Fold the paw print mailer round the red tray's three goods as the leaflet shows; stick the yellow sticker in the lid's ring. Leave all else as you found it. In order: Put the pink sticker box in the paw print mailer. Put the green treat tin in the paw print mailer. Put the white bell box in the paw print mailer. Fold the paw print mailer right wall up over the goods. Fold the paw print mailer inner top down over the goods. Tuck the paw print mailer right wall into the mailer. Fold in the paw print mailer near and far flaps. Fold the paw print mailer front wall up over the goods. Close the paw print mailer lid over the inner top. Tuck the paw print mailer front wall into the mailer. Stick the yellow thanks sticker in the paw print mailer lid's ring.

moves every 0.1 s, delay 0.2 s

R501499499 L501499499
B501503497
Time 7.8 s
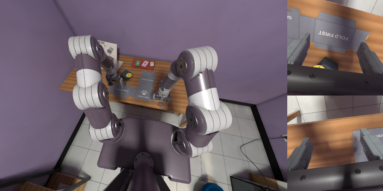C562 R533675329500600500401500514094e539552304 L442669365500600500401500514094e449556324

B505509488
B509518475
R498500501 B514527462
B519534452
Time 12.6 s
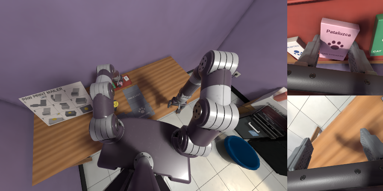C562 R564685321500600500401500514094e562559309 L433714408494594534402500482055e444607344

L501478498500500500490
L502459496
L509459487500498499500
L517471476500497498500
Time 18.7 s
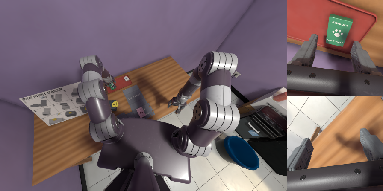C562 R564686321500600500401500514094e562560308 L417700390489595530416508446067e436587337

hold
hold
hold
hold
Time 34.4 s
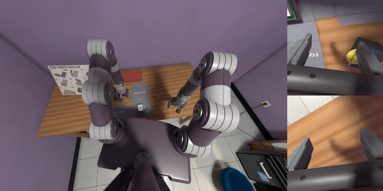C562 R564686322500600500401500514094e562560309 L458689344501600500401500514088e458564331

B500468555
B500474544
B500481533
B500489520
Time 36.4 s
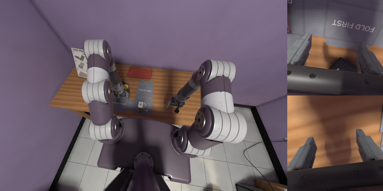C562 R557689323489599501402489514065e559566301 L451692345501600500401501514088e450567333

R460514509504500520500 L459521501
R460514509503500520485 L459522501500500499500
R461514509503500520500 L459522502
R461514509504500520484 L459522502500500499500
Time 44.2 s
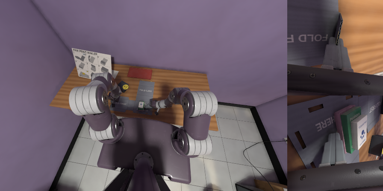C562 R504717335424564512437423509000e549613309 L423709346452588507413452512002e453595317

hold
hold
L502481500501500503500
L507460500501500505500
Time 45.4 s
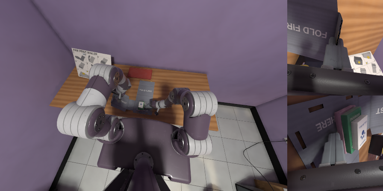C562 R504717335424563512437423509000e550614309 L441673344443582508419443512002e466568304

L544480494
L546485494
L547488495501501498500
L546488495502501497500
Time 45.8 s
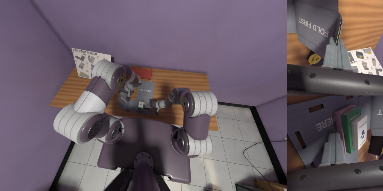C562 R504717335424563512437423509000e550614309 L460664341444582507419443512002e474562300

L543480495501500495500
L541473496501500493500
L543477496501500493500
L541485496501500494500
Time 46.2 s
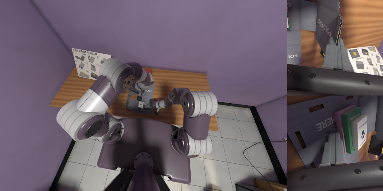C562 R504717335424563512437423509000e550614309 L476658338447585506416447513002e479559298

L513491500
L480495505503500499500
L464498507503500501500
L461501507
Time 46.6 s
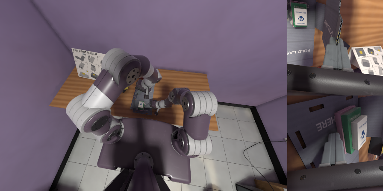C562 R504717335423563512438422509000e549614309 L485652337452588505413452514002e484552299

L462504507502499503500
L463507506
L464510506501499503500
L467512505501499503518
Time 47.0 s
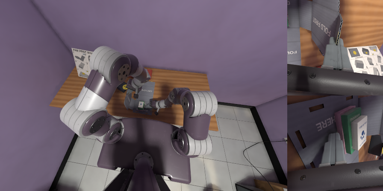C562 R504717335424563512437423509000e550614309 L467655340450586507415450513002e476551299

L480508502
hold
hold
L501497500
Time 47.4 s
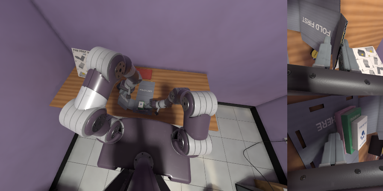C562 R504717335424563512437423509000e550614309 L458659341448585508416448512020e473552302

L506490499
L511482498
L513478497
L512479498
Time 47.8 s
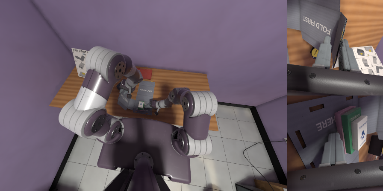C562 R504717335424563512437423509000e550614309 L460655341448585508416447512020e473550300

L507487499
L502496499
hold
hold
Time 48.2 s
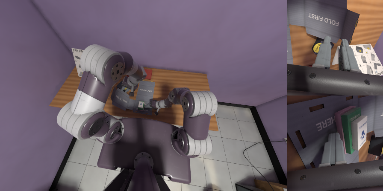C562 R504717335423563512437423509000e550614309 L464649341448585508416447512020e473548297

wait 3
L499499500
Le508490513
Le508490513
hold
hold
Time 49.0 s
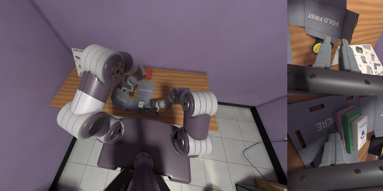C562 R504717335424563512437423509000e550614309 L464649341448585507416447512020e473548297

R500501497 L491502502503500496500
R501499497499501499500 L482503504505501491500
R501497498499502499500 L478503503506501489500
R503496498 L479502502506501489496
R508497498 L480503503505501490500
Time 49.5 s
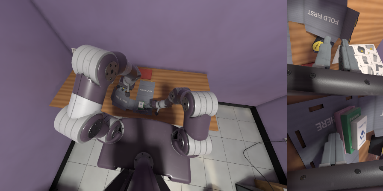C562 R505716334424564512437423510000e550612308 L457650342457589513411456510020e467546293

R513499497 L480503504504501491495
R516499497 L480503504503502491500
R515500497 L479503504502502490496
R510502497 L475504504501502488500
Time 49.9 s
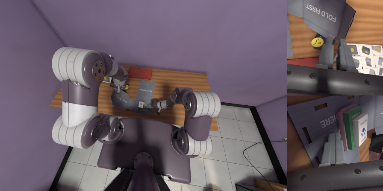C562 R509716334424564512437423511000e552612308 L449652344469593519406467509013e462544291

R504504498 L471505505499502488500
R502505499 L469507506498503488500
R501505499 L471511505498503488500
R501506499500501499500 L475515504498502488492
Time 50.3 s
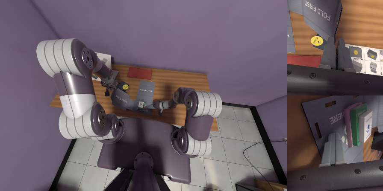C562 R512717333424564512437423510000e556612309 L438654346487597519402485513008e454542295

L486527502498502488500
L497542500499503487500
L507546499499503487500
L513541497498503487500
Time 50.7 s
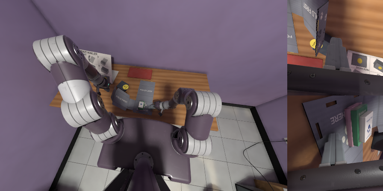C562 R513717333424563513438423510000e557614309 L430667348510598516402507517000e439551308

L527520494498502488500
L543495492498502489500
L553482490499502490500
L556483489498502489500
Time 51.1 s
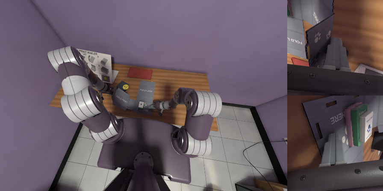C562 R513717333424563513438423510000e557613309 L441676346528595512405526520000e437559313

L545496491498503488500
L531512494498503488500
L513529497498502488500
L500542499498502489500
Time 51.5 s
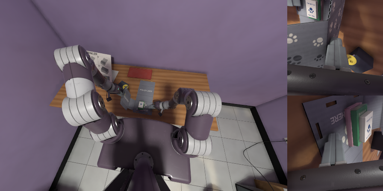C562 R512717333423563513438422510000e556614309 L458674344541591510410538522000e442557312

L494550500498502491500
L494552499499502492500
L497552498498501494500
L500553498496500496500
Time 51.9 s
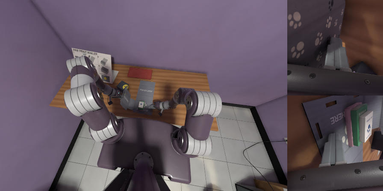C562 R513717333424563513438423510000e557613309 L458692344555583505418552523000e435576321

L511543496494500498500
L525529494492501499500
L526513495491501497500
L516498497490500493500
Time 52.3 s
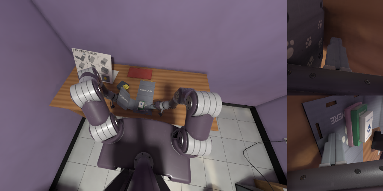C562 R513717333424563513437423511000e557613309 L460712343560580499422559519000e431598328

L510490497492500492500
L510488497496500493500
L513488497498500495500
L515488497
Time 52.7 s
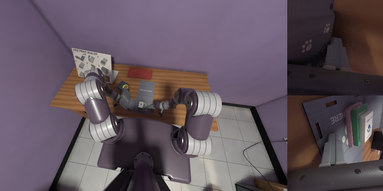C562 R513717333424563513438423511000e557613309 L466712342567573489428568512000e433604332

L516490497500500501500
L516493497501500503500
L516496496501500503500
L516498496500500502500
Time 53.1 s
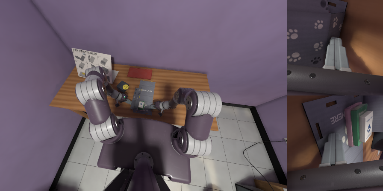C562 R513717333424563513438422510000e557614309 L473707341568573489428569512000e438599332

L513500497
L509501498500501501500
L505501498
hold
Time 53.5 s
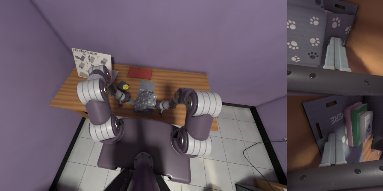C562 R513717333424563513438422510000e557613309 L479707340566574489427567512000e443598332

hold
L482489503500500499514
L465479506500500499522
L469479506499500499500
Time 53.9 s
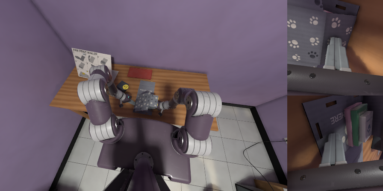C562 R513717333423563513438422511000e556613309 L476706340566574489427567513010e441596332

L485484503499500499539
L503491500499500498500
L515497498500500498540
L521503496500500499533
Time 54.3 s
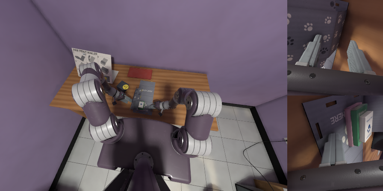C562 R513717333424563513438423510000e557613309 L468699341567573489428568512061e435592330

L523506495
L523503495500500501500
L522499496500500502500
L518497497501500502500
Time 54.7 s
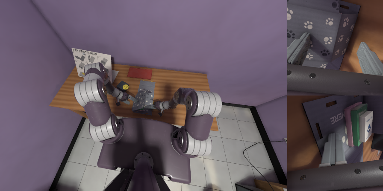C562 R513717333424563513438422510000e557613309 L477701340568572488429569512094e440593331

L514498497501500502500
L508499498
L504499499
L501499499
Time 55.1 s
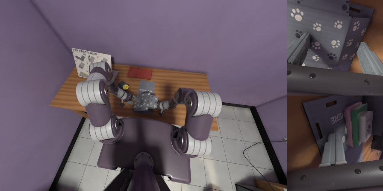C562 R513717333424563513438422510000e556614309 L484700339566574489427567512094e448591331

hold
R501504499
R503500499 L502500500500501501500
R508495498 L503501500500501502500
R522491495499500496500 L504501499501501503500
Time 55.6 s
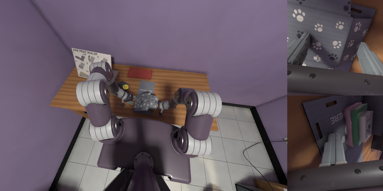C562 R513717333424563513438422511000e557613309 L484700339566574489427567512094e448590331

R534489493499500493500 L504501498501500504500
R537489492498500488500 L502502498501500505500
R535491493497500483500 L501503499501500505500
R533500493496499481500 L501505499501500506500
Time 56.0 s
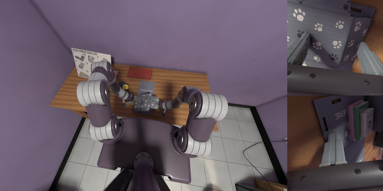C562 R521714331427567513434426512000e561608307 L485701338563577489424564513094e450589330

R531508494496499480500 L501506499501500507500
R519509497496500480500 L501506499502500507500
R504506499496500480500 L501506499502500507500
R491505501497500480500 L501505498501500505500
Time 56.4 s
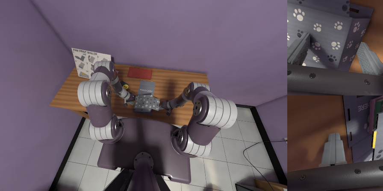C562 R537714329450586508415449515000e561597306 L486703338555583490418556514094e455588329

R484506502497500480500 L500504498500500503500
R481505503496500481500 L500503499500499502500
R479503503497499482500
R480500504498499484500
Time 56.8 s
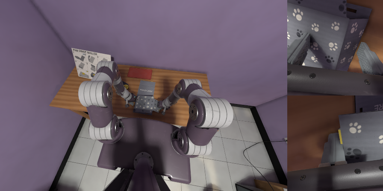C562 R534716329473596505405473517000e550594309 L486705338550586491415551515094e457588329

R483500503498500488500
R490501500499500493500 L500501499
hold
hold
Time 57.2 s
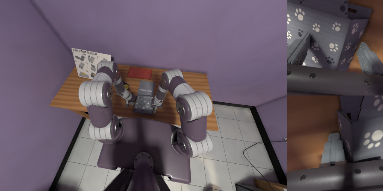C562 R526718330497600500402497517000e530591320 L487706338550586492415551514094e458588329

hold
hold
R497499499 L501501499500501500500
R494499500500501500500 L502501499
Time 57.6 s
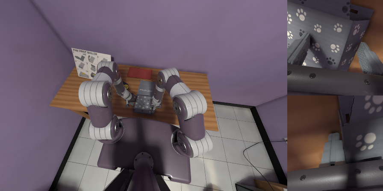C562 R525718331498600500401498517000e529591321 L486706338550586492415550514094e457588329

R495499500 L502504499500501501500
R497499500 L501507498
L501507498
L501507498
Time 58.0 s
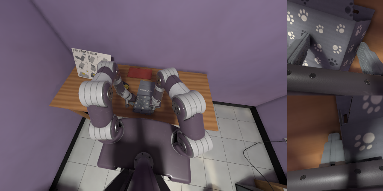C562 R524718331498600500402498518000e528591321 L486706338550586491415551515094e457589329

R496497500
R495497501
R494497501
R494497501
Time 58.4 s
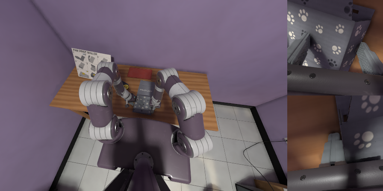C562 R523718331498600500402498518000e528592321 L486706339551585491416552515094e456590330

R495497501
R495497500 L503507497
R496497500
L503508497
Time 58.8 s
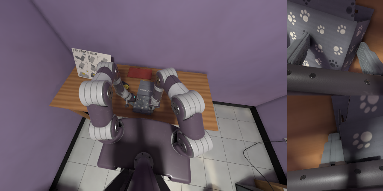C562 R522718331498600500402498518000e527592322 L486706339552585491416552515094e456590330

R499497500
R501497499 L503508497
R503497499
R504497498
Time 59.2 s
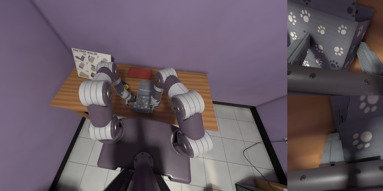C562 R522718331497600500402497518000e527592322 L486706339552585491416553515094e456590330

hold
L500504498
L500504498
hold
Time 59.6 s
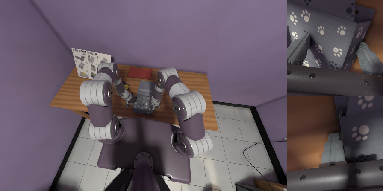C562 R523718331498600500402498518000e528591321 L487707338551585491416552515094e457591330

hold
R499499499 L500501498
R498499500500499500500 L500499498
R496498500 L501498498
R495499501
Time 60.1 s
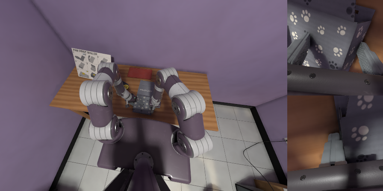C562 R523718331498600500402498518000e528591321 L487707338551586491416551515094e457590329

R496499500 L501501499
L501503499
L501503499
R498499500 L501503499
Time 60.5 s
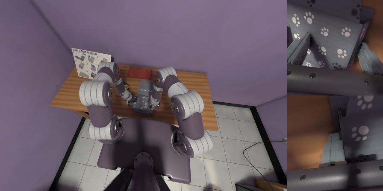C562 R522717331498600500402498517000e526591322 L487707338549586491415550515094e458590329

L501504499
R498499500
R499499500 L501505499
R501499499
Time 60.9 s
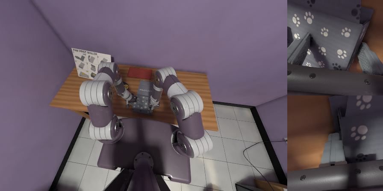C562 R521718331498600500402498517000e526591322 L486707338550586491415550515094e457590330

R503499499
R504499499
hold
hold
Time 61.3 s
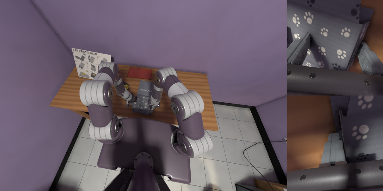C562 R522718331498600500401498517000e527591322 L487707338550586491415551515094e458591330

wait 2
R498498500 L501503499
R497497500 L502501499
R504498498 L507501498
R513499497 L515501496
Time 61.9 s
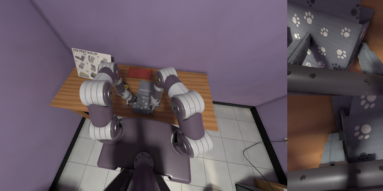C562 R522717331498600500401498517000e527590322 L487707338550586491415551515094e458590330

R524499495 L525501494
R531499494 L533502493
R535500492 L536502492
R535500492 L537502492
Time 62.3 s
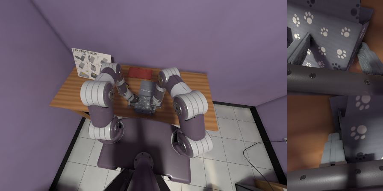C562 R528717330498600500401498517000e532590320 L493707337550586491415551515094e463590329

R535500492 L536502492
R533500493 L534502492
R527500493 L528502493
R521500495 L520502495
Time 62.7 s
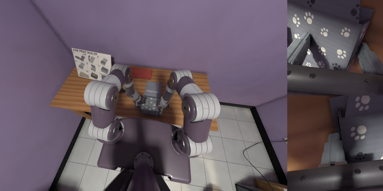C562 R544717327498600500401498517000e548590317 L509707334550586491415551515094e477591325

R515500496 L511502497
R513501496500500500500
R513500496501500506500 L499500499
R513497497502500513500 L496496499
